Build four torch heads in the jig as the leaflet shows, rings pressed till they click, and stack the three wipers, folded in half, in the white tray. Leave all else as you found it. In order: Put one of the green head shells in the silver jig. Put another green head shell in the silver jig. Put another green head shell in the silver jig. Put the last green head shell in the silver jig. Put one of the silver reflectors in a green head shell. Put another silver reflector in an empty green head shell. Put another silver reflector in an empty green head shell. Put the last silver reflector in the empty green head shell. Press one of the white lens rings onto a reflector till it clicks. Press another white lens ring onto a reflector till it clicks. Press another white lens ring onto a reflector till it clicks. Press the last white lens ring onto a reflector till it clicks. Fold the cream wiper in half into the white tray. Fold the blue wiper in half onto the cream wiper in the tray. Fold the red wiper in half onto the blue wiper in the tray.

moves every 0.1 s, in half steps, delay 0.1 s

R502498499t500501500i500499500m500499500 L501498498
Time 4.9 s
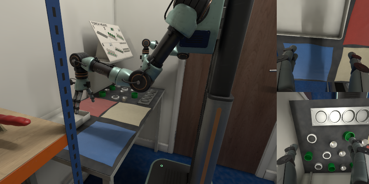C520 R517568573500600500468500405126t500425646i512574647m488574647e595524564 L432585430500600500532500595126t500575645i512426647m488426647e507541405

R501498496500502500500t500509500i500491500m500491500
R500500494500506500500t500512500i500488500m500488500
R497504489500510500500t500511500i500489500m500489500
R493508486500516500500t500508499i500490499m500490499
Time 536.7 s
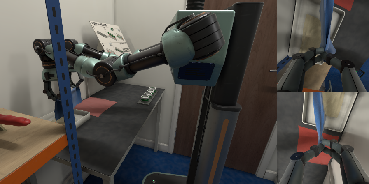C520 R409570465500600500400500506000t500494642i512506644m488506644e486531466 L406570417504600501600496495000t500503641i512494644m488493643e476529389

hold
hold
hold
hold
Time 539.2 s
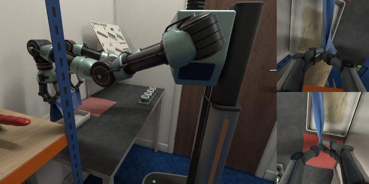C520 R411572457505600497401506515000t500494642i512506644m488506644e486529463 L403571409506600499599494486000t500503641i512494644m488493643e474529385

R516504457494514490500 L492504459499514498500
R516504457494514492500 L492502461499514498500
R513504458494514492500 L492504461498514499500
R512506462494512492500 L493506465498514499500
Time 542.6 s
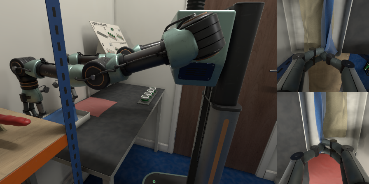C520 R408588441504600492406507533000t500494642i512506644m488505644e484523459 L391588395498600501594502466000t500503641i512495644m488493643e471528375

R486514507501500511500 L484512506503500513500
R488512507501500511500 L488514505503500511500
R490514508501502513500 L488516505503500511500
R490516508501502513500 L488516505503500513500
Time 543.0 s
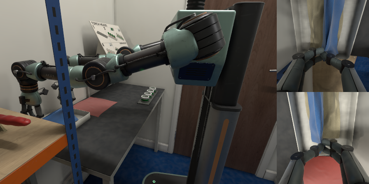C520 R403591443496600493406499534000t500494642i512506644m488506644e485524459 L387591397489599503594511467000t500503641i512495644m488493643e471529375

R488516507501500513500 L488516507503500513500
R488516507501500513500 L488516507503500511500
R488516507501500513500 L486514505503500511500
R490516508501500511500 L486514505503500511500
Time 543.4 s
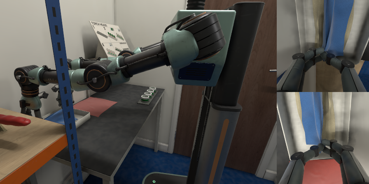C520 R399595444487599493407490535000t500494642i512506644m488506644e486528459 L383595398481598505592520467000t500503641i512495644m488493643e472530375

R490518508499500510500 L488518505503500513500
R490516508499500512500 L491516504505500514500
R490516508500500515500 L493518504505500514500
R492516506501500513500 L491516504505500514500
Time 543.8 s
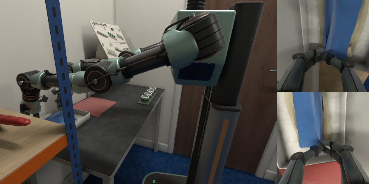C520 R395599445479597493408482535000t500494642i512506644m488506644e486529460 L379599399472596508590529468000t500503641i512495644m488493643e472532375

R492516506499500512500 L491516504503500511500
R492516506499500512500 L491516504503500511500
R495512505500500508500 L493510502504500509500
R499506504501500504500 L499506502502500507500
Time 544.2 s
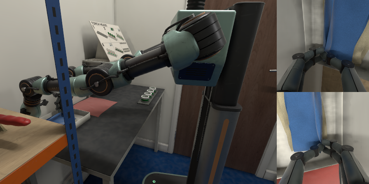C520 R392604447470595493410474535000t500494642i512506644m488506644e488533461 L376604400464593511587538469000t500503641i512495644m488493643e473534375

R501500502 L502502501
R504498501499500502500
hold
hold
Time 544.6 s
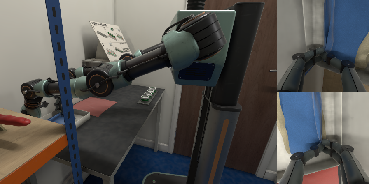C520 R391605447468594493410472535000t500494642i512506644m488506644e488532461 L375605401461592511586540469000t500503641i512495644m488493643e473534375

hold
hold
R508496500 L507494498
L509494498
R508496500
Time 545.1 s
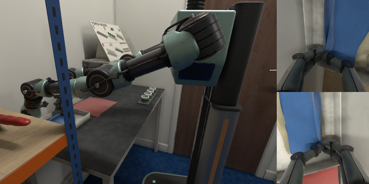C520 R391605447468594493411472535000t500494642i512506644m488506644e488533461 L375605401461591511586540469000t500503641i512495644m488493643e474535375

R506494502
hold
hold
Rt500518489i500485492m500486493 Lt500484490i500514492m500512494
Rt500504497i500497498m500498498 Lt500498498i500502498m500501499
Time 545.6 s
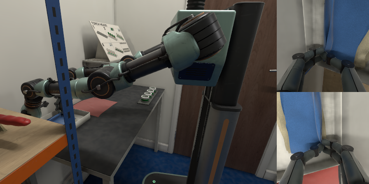C520 R392605447468594493410472535000t500494642i512506644m488506644e489534461 L375605401461592511586540469000t500503641i512495644m488493643e474536375

Rt500488502i500512501m500512501 Lt500514503i500488501m500488502
Rt500482503i500517502m500517502 Lt500520504i500482502m500484503
Rt500480504i500519503m500519503 Lt500522505i500481503m500484503
Rt500489502i500511502m500511502 Lt500513502i500489502m500491502
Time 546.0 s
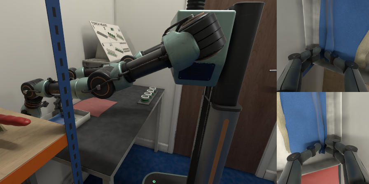C520 R392605447468594493411472535017t500483644i512517646m488516645e489534461 L375605401461591511586540469016t500517644i512484645m488483645e474536375

Ri500504501m500504501 Lt500504501i500496501
hold
Lt500499500
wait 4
L504496501
R504494501 L502494501
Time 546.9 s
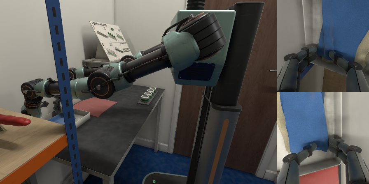C520 R392605447468594493411472535031t500476645i512524647m488523647e489534461 L375605401461591511586540469030t500524646i512477647m488477647e474536375

R501490502 L502490501
R501490502 L502488501
R501490502 L502488501
R501490502 L502490501
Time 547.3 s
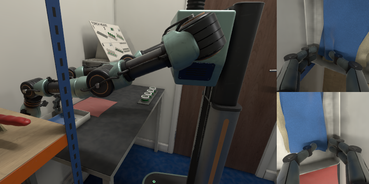C520 R391604447468594493411472535031t500476645i512524647m488523647e488533461 L374604401461591511586540469030t500524646i512477647m488477647e473534375

hold
R504494501 L504494499
L504494499
hold
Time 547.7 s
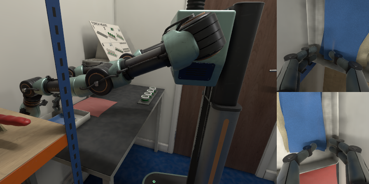C520 R390603447468594493410472535031t500476645i512524647m488523647e487531461 L374603401461592511586540469030t500524646i512477647m488477647e473533375

hold
R510492501501500498500 L509492498501500498500
R512486501 L511486499499500496500
R516478500500500494500 L517476498498500493500
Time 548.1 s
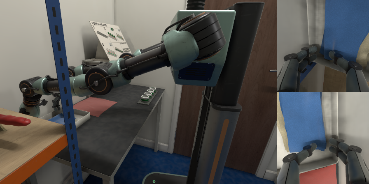C520 R390602448468595493410473535031t500476645i512524647m488523647e487531461 L374602401462592512586540469030t500524646i512477647m488477647e473533375

R520470501501500490500 L521466497496500491500
R524460502501500488500 L528462497495500488500
R531458502499498487500 L530458498495500486500
R535460509501498488500 L533460501495500486500
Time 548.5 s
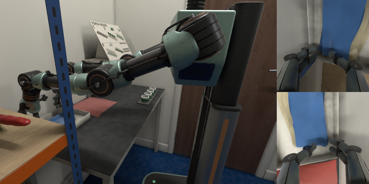C520 R394597448474596493409478535031t500476645i512524647m488523647e488533461 L377597401468594509589533468030t500524646i512477647m488477647e474535376

R537466518501500488500 L532464504495498486500
R540478527503500488500 L535474509497498487500
R542486536503500490500 L536480514497498487500
R543494541502502492500 L537490518497496489500
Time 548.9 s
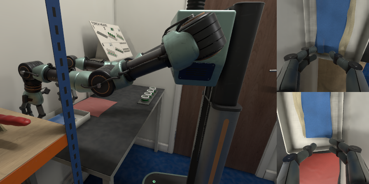C520 R401590451483598494407486534031t500476645i512524647m488523647e491538461 L384590402478597507592523468030t500524646i512477647m488477647e475535377

R544498545504502493500 L536492520496494491500
R547500548506502493500 L538494521497496489500
R546500545503502495500 L536492520499496489500
R545500547503500495500 L536492520498496491500
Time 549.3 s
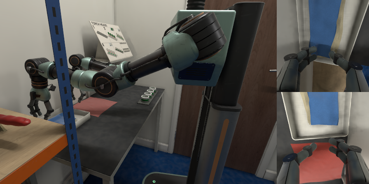C520 R410590461488599497407490535031t500476645i512524647m488523647e496547463 L392588406485599504594515471030t500524646i512477647m488477647e477537381

R543500547503500495500 L537494518498496491500
R544500545504502493500 L536496520499496489500
R542500542504502493500 L535494518496494491500
R536500537503500495500 L531494515498496491500
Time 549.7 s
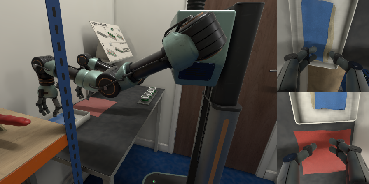C520 R420590471492600499407492535031t500476645i512524647m488523647e501554467 L399587410492600502596508474030t500524646i512477647m488477647e479538384

R529500531503500497500 L525496513500498494500
R521500520 L518496509499498496500
R513498512502502499500 L511498505499498498500
R507498506 L506498500
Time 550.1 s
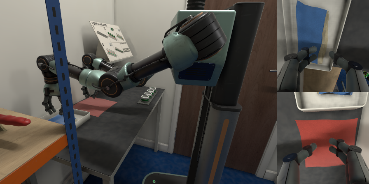C520 R426590478494600501407494535031t500476645i512524647m488523647e505557470 L404587413497600501597503476030t500524646i512477647m488477647e481539387

R504498501 L504498499
hold
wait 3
R501498498 L501498498
R499498498
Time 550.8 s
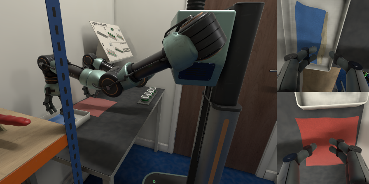C520 R427590479495600502407494536031t500476645i512524647m488523647e505558470 L405587414498600501597502477030t500524646i512477647m488477647e481539387

L501498498
hold
hold
R501502502t500498500i500502500m500502500
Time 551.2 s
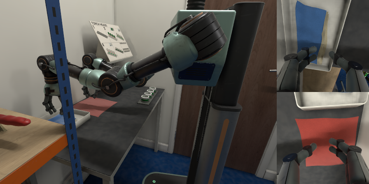C520 R426591479495600502407494536031t500476645i512524647m488523647e505557470 L404587413498600501597502477030t500524646i512477647m488477647e480539387

R502506507t500489500i500511500m500511500
R503512513t500481500i500519500m500519500
R504516518t500475500i500525500m500525500
R503520519t500473500i500528499m500528500
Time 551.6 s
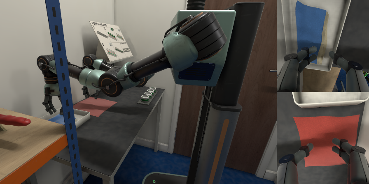C520 R426593481495600502407494536055t500463646i512535647m488535647e505558471 L404587413498600501597502477030t500524646i512477647m488477647e480539387

R503520519t500472500i500529499m500526500
R503518519t500473500i500522500m500523500
R503518519t500483500
R505518520i500509499m500511499
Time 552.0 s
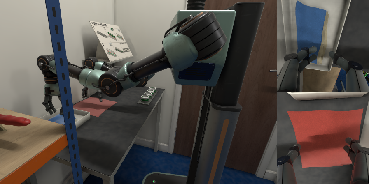C520 R426597485495600502407494536120t500429646i512567647m488566648e506559475 L404587413498600501597502477030t500524646i512477647m488477647e480539387

R505518520t500498499
R503518519
R503518519i500502500
R504518518
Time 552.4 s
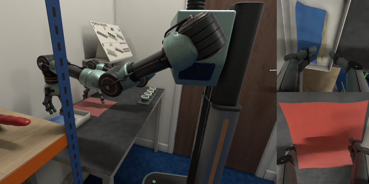C520 R427602490495600502407495536126t500425646i512573646m488574647e508559478 L404587413498600501597502477030t500524646i512477647m488477647e480539387

R502516515
R502516509
R503516503
R502516499
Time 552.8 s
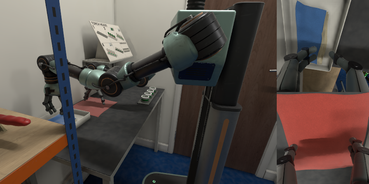C520 R427606493495600502407494536126t500425645i512574647m488574647e508560480 L404587413498600501597502477030t500524646i512477647m488477647e480539387

R502514499
R502512499
R502508499
R502506501
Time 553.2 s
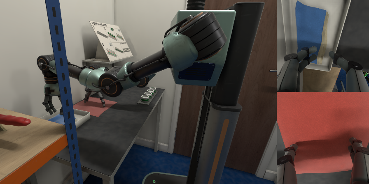C520 R427610493495600502407495536126t500425645i512574647m488574647e509560480 L404587413498600501597502477030t500524646i512477647m488477647e480539387

R502504499
R502504499
R501504498
hold
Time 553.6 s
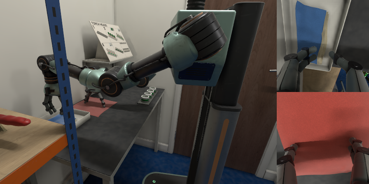C520 R427611493495600502407494536126t500425645i512574647m488574647e509561480 L404587413498600501597502477030t500524646i512477647m488477647e480539387

hold
R502500499
hold
Rt500501501
hold
R502498499501500502500 B499500500
B493501500
B480504500
